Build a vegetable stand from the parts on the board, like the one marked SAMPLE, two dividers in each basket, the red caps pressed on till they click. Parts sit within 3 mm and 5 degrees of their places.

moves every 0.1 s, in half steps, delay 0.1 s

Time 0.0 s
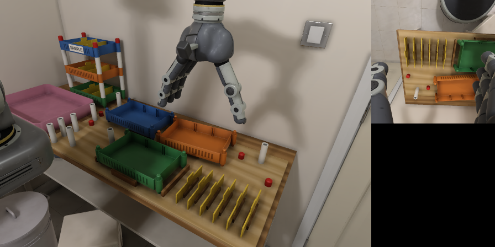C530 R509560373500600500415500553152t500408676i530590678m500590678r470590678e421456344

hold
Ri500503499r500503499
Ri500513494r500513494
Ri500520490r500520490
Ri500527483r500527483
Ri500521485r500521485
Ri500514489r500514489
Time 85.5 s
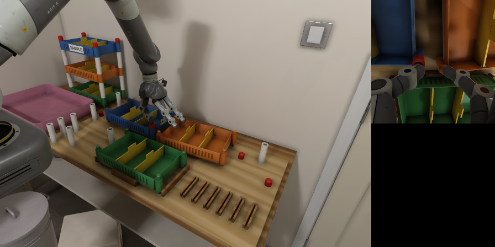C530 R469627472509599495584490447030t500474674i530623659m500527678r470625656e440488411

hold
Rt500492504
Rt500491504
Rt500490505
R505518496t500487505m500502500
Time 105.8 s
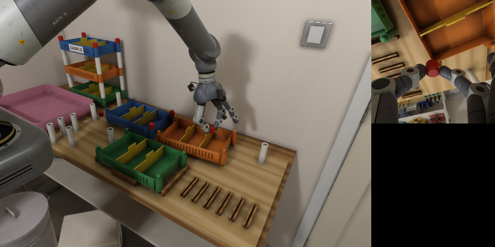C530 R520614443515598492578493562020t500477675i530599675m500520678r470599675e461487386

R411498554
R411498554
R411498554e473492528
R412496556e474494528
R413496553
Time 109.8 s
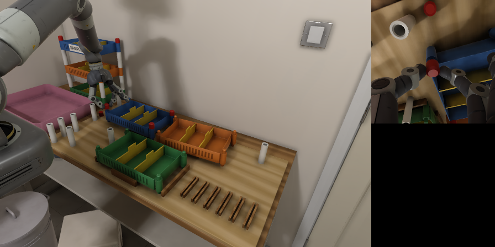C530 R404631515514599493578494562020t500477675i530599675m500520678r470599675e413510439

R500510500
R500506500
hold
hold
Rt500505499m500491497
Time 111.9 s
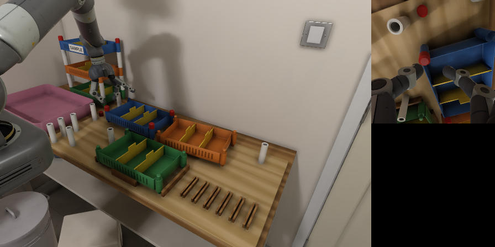C530 R408623518511599503578489562033t500471676i530624657m500527678r470624657e418503434

R512504505511500503500
R504510501
R500516500
R500518500
R500516500
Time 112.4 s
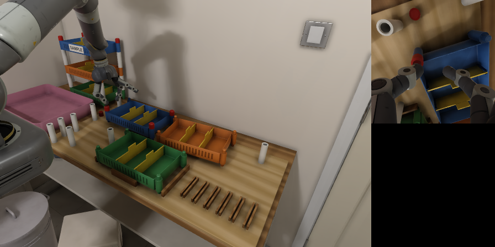C530 R409626519510599508578488561034t500471676i530624657m500527678r470625657e420503433

R500516500
R500522500
R502526499t500498501
R502530501
R503530503t500496502
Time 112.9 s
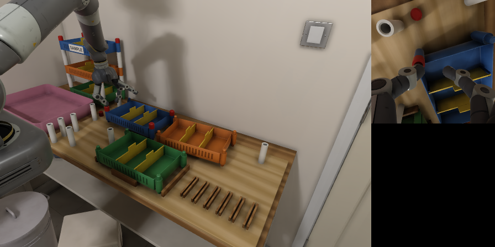C530 R409627518509599507578489561031t500473674i530624657m500527678r470625657e421504434

R505530503t500495503
Rt500494503
Rt500493504
hold
R503526503t500490504m500502500
R503514503t500489504
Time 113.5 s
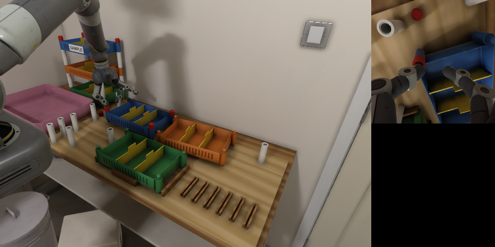C530 R409627518508599507578490561031t500473674i530624657m500527678r470625657e421504434

R502498501t500488504
R501474498t500489504
R500448492
R503440481502498499500t500501499e508458471
R507450467t500505498
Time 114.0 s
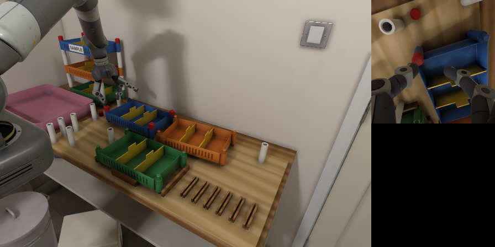C530 R409619518509599508578488561044t500462679i530624657m500529678r470625657e421497429

R515468450498496501500t500506497
R515480434497494503500
R519492418497492503500
R524498406497492503500t500501500
R523502402497492503500
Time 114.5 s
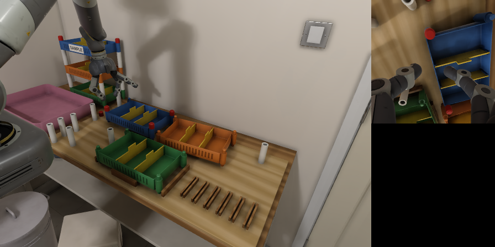C530 R414613500508599507575490566038t500468676i530624657m500529678r470625657e426483416

R523502402497492503500
R523502404497492503500e522464444
R524502406497492503500e520468447
R520510416497494503500e513476457
R514520430496494501500e511488472
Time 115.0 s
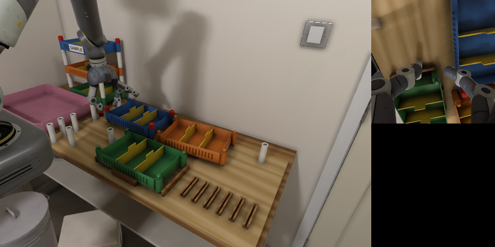C530 R420613473505600506569492572038t500468676i530624657m500529678r470625657e430473400

R512532447496496501500e511500489
R510538460496498501500
R506538476
R503532489498498501500
R501520496
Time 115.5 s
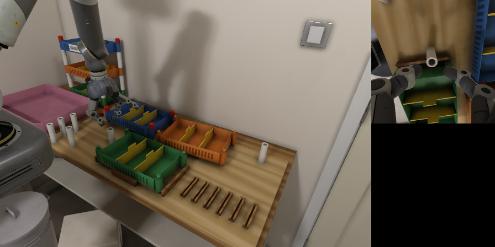C530 R422622461504600504567495574038t500468676i530624657m500529678r470625657e433475401

R501506498500500500500
hold
hold
R501522502
R501542502
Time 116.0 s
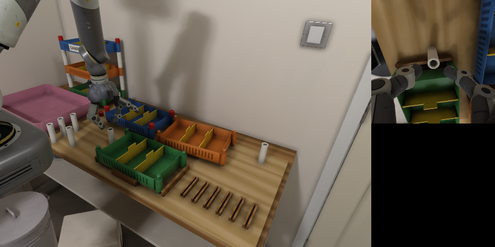C530 R423625461504600504567495574038t500468676i530624657m500529678r470625657e433476403

R499544502t500504499i500499501m500495499r500498502
R501534502t500504500i500500499m500497500r500500501
R502522499t500502499i500499500m500497499r500499501
R500512500t500505499i500496503m500493498r500497502
R500506500t500501500i500501499m500498500r500500499
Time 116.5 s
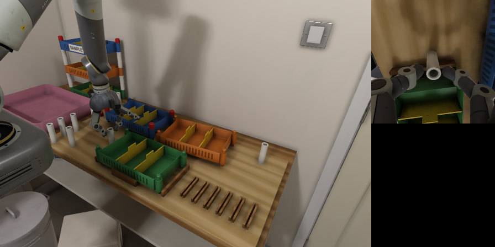C530 R423634461503600504567495574031t500471675i530623658m500526677r470623658e433481409

Rt500504499i500499502m500494499r500501499
Rt500499501i500503498m500503502r500506495
Rt500502501m500499501
Rt500503501m500498501
Rt500504500
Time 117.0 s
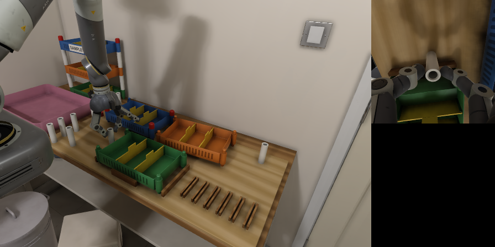C530 R423635461503600504567495574026t500474676i530625657m500523678r470623658e433481409

Rm500496499r500500499
Rt500505498i500497503m500491497r500497502
Rt500508497i500492506m500486495r500493506
Rt500509497i500492507r500493506
Rt500509497i500492506m500486495r500494505
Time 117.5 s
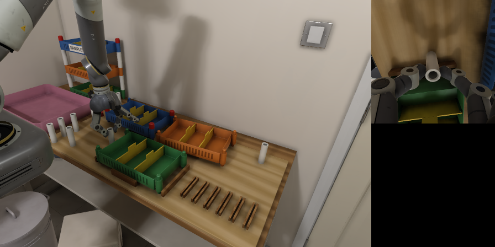C530 R423635461504600504567495574020t500476675i530619662m500520677r470616664e433481409

Ri500492506r500494504
Ri500492506
Rt500509497i500492505r500498501
R500498500i500493505r500501499
R500488500
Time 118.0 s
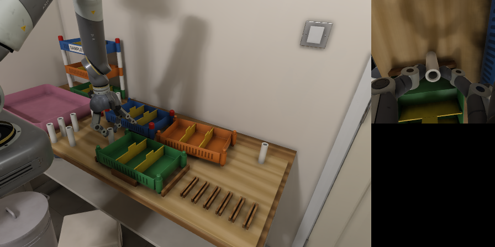C530 R423635461503600504567495574020t500476675i530608670m500519677r470604673e433481409

R500474500
R504456499i500502499
R511440501
R522428504e508468448
R529422508e510470445
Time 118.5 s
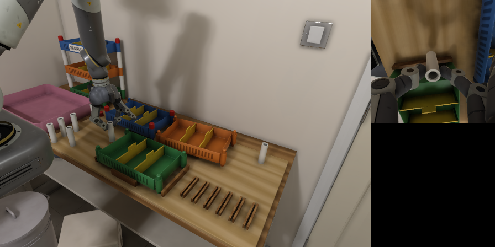C530 R424623462504600504567495574020t500476675i530606672m500519677r470603674e433474399

R536422511
R539428512
R539446512
R539464512
R534486509
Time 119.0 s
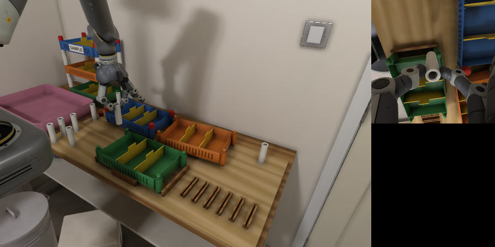C530 R434604465504600504567495574020t500476675i530606671m500519677r470603674e434469389

R525504508
R516520504
R504526501
R500516500
R500504500
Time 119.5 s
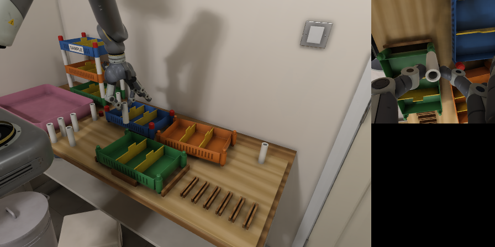C530 R439607466503600503567495574020t500476675i530606671m500519677r470603674e437471391

hold
hold
R500516500
R500530500502500501500
R500530500
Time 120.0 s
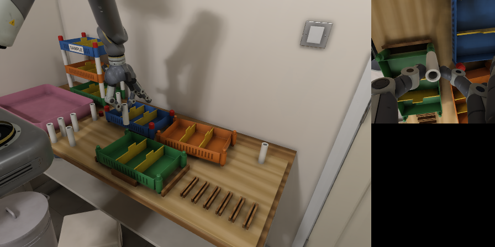C530 R439610466503600504567495574020t500476675i530606671m500519677r470603674e438473392

R500520500
R500514500
R500514500
R500516500
R500514500
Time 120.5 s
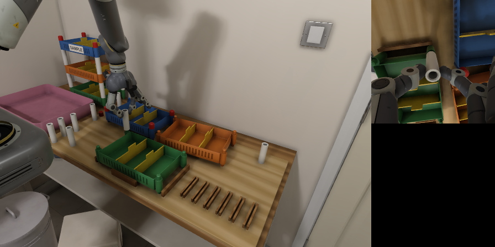C530 R439616466503600505567495574020t500476675i530606671m500519677r470603674e439475395

R500512500e509508504
R499510498
hold
hold
hold
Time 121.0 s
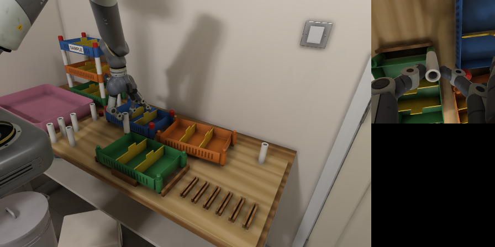C530 R439618466503600505567495574020t500476675i530606671m500519677r470603674e441476396

Rt500505499i500501499m500493498r500503498
Rt500501500i500501500m500499500r500501500
R500498500t500498500m500501500
Rt500497500i500501499m500503500
Rt500497500r500501500
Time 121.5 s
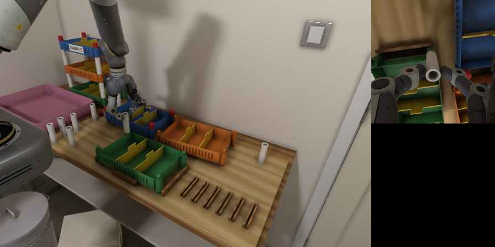C530 R439618466503600505567495574024t500474676i530606671m500522678r470603674e441476396

Rm500503500
Ri500509494m500503500r500510493
Rt500499500i500514490r500513491
R500492500t500496500m500505500r500511492
R500478500i500508493r500514489
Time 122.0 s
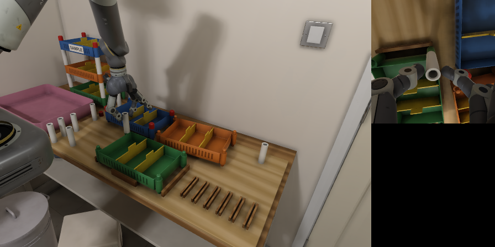C530 R439617466503600505567495574031t500472676i530618663m500526678r470613667e440476395

R494462500500502500500i500506495r500510491
R487446499t500498500i500505495r500509493
R472446497498502499500m500501500
R453458496497504497500i500501499
R433478498495506495500r500501499
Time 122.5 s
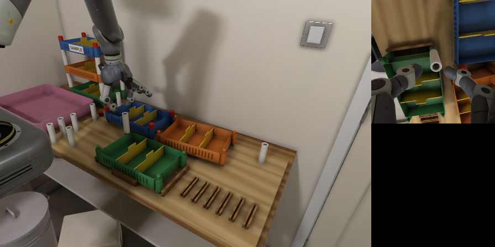C530 R433605465504600504569494573038t500468676i530620661m500529678r470624657e433469390

R418502496495506495500i500503497
R410520496495506495500i500504496
R407530495495508495500i500504496e468510542
R405532493495508495500e469516546
R405532493495508495500
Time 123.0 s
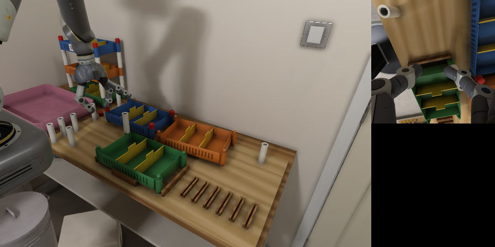C530 R408610464509600498573494568038t500468676i530621660m500529678r470625657e422470400

R407532495495508495500
R407534495495506495500
R414536495495506497500
R426536496495506497500
R445534497497504497500
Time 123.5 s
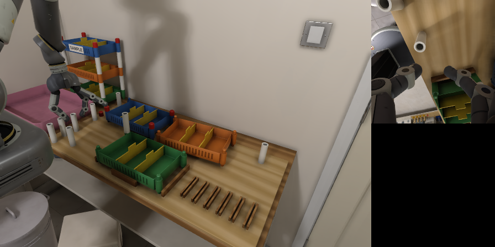C530 R384620462513599492578495563038t500468676i530621660m500529678r470625657e410476414

R466528497498502499500
R482520497
hold
hold
hold
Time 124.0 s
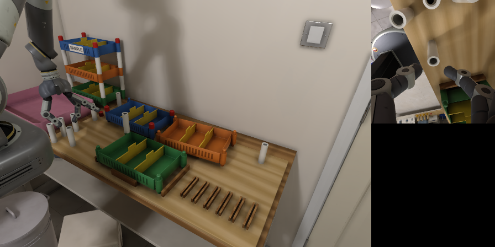C530 R379624462514599491578495562038t500468676i530621660m500529678r470625657e407480419

hold
R498522501
R498542501t500501500i500504497
R501542502t500504499i500503498m500495499r500498502e503526526
R502534501t500504500i500503497m500497500r500500501
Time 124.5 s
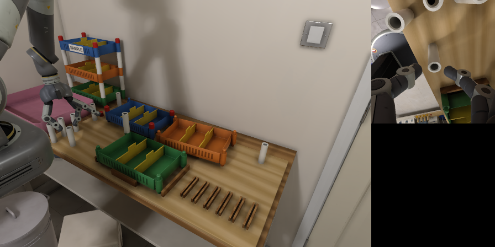C530 R379631462514599490578495562036t500469676i530624658m500529678r470624657e407484423

R502524499502500501500t500502499i500501499m500497499
R500514500t500505499i500498502m500492498r500497503
Rt500501500i500502498m500498500r500500499
Rt500504499i500500499m500494499r500499501
Rt500500501i500502498m500501501r500502498
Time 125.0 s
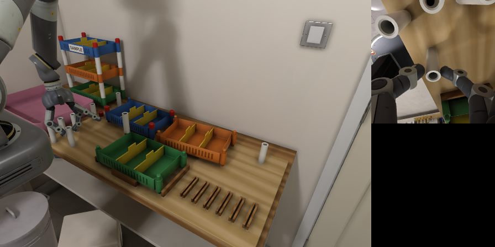C530 R379635462514599491578495562026t500473675i530621660m500522677r470623658e407486425

Rt500504499i500501499m500495499r500498502
Rt500503501i500505495m500499501r500501499
Rt500500501m500501501
Rt500502499i500503497m500496499r500502498
Rt500506498i500499500m500489496r500497503
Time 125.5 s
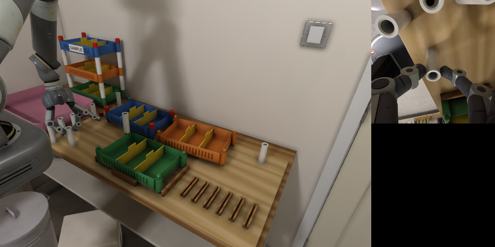C530 R379634462514599491578495562023t500475676i530619662m500521678r470622659e407486425

Rt500508497i500496503m500487495r500492506
Ri500494504m500490496r500491507
Rt500509497i500496503m500489496r500492506
Ri500498501r500492505
Rr500492505
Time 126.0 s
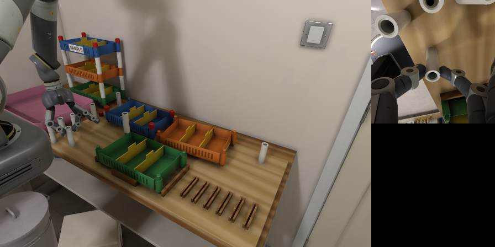C530 R379634462514599491578495562019t500476675i530607671m500519677r470610668e407486425

R500498500i500501499r500493504
R500486500r500493504
R501472498
R508462492500502500500r500494503
R517456487
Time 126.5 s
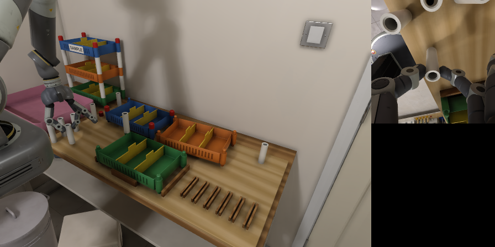C530 R379629462514599492579494561019t500477675i530603673m500519677r470601674e407482421

R531454479498504501500
R543456469498506501500r500497501
R557456459500508500500
R567454450500508500500m500489497r500497501
R572452445500510500500e524454423
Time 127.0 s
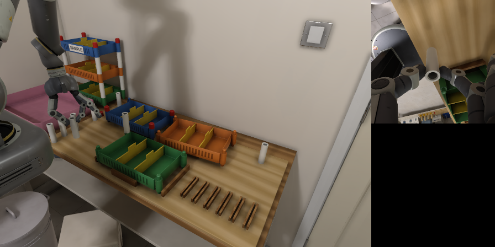C530 R393616452513599491582495557019t500477675i530603673m500519677r470596676e413470405

R574452446498510501500e519458420
R573454449498508501500e507462421
R569456450499508498500e498464424
R559464457499508498500m500487496e493472438
R549476466498506501500e492482455
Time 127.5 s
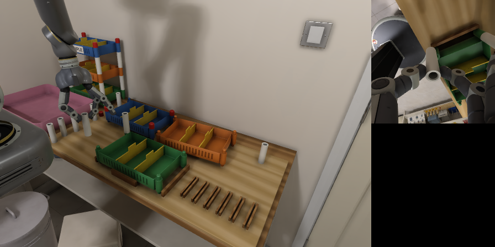C530 R412604438512599491587494550019t500477675i530603673m500519677r470595676e414459383

R540494472498506501500
R530506479
R515518487
R505526496
R501520502
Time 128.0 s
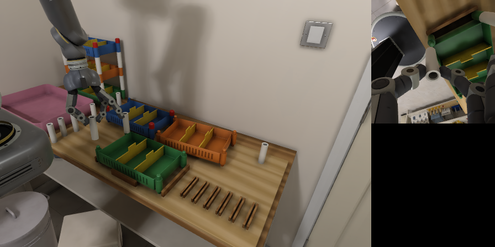C530 R419607433511599490588495547019t500477675i530603673m500519678r470595676e415459382

hold
hold
hold
R500516500503500497500
R501530502505500496500
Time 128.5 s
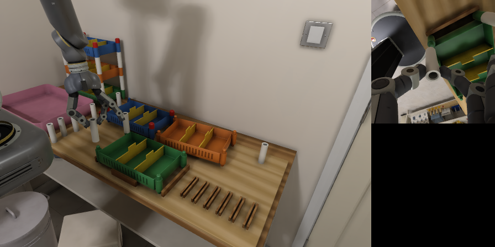C530 R419609433513599491588493547019t500477675i530603673m500519678r470595676e416460384

R500528500503502497500
R500518500
R500514500
R500514500
R500516500
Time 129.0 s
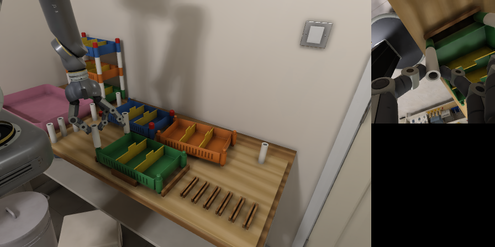C530 R419615433514599492588492546019t500477675i530603673m500519678r470595676e418462389

R500516500
R499512498
R500508500
R500504500
hold
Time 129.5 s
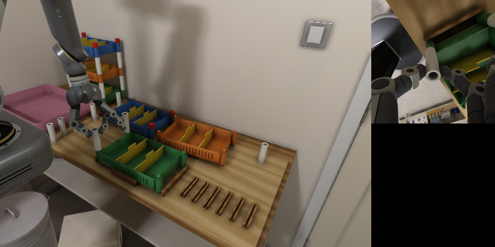C530 R419618433514599492588492546019t500477675i530603673m500519678r470595676e418463392

hold
Rt500506498i500504498m500490496
Rt500502500i500501499m500497499
Rt500499500i500499500m500501500
Rt500498500i500499501m500502500
Rt500497500m500503500
Rt500497500
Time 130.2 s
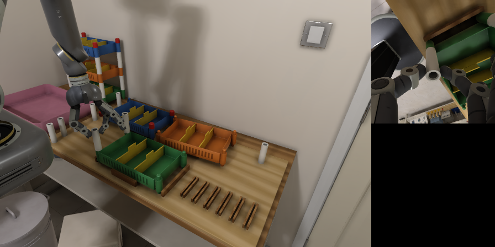C530 R419618433514599492588492546023t500475675i530604673m500521678r470595676e418463391

Ri500503498m500503500r500505497
Rt500499500i500512492m500503500r500516491
R500496500t500497500i500511493m500505500r500517491
R500482500t500496500i500509493m500505500r500521487
R502466499i500507494r500515489
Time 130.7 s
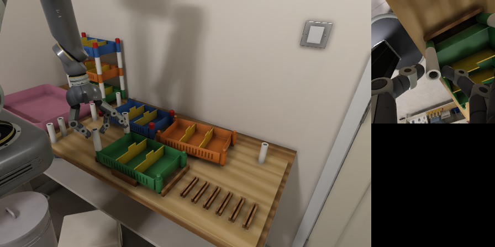C530 R419618433514599492588492546030t500472675i530613667m500526678r470608669e418463391

R508444498500498500500i500510492r500510492
R515430500500496500500i500508493r500504496
R534436501498494501500r500505496
R555454503496492499500i500501499
R578478505496488499500i500505496r500504496
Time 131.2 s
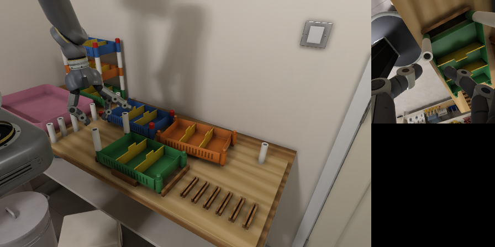C530 R424601433514599492586491550037t500469676i530620661m500529678r470622659e412456376

R595498505495486497500i500505496e542512503
R605508504493486498500r500501499
R607512506495484497500
R607514504495482495500
R605514504495482495500
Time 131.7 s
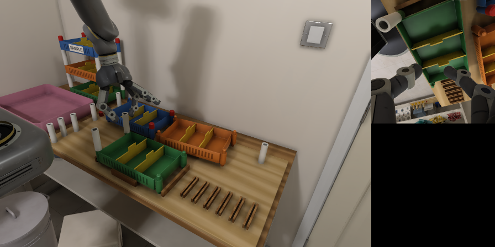C530 R451602435517598490578493562037t500469676i530624658m500529678r470625656e426461378

R605514504496484495500
R607514504496484495500
R605512504496484493500
R605512506496484493500
R605514506496482495500
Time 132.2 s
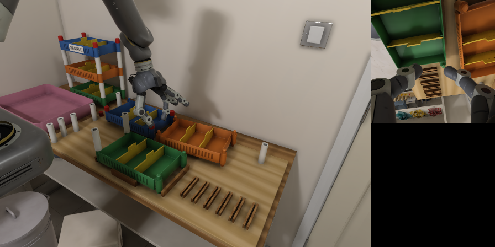C530 R481605436522597488567494574037t500469676i530623658m500529678r470625656e439468382

R607514504496482495500e551534503
R605512504498484494500e551536503
R605512504498484494500e547536504
R605514506498484492500e545538506
R605514506498484492500
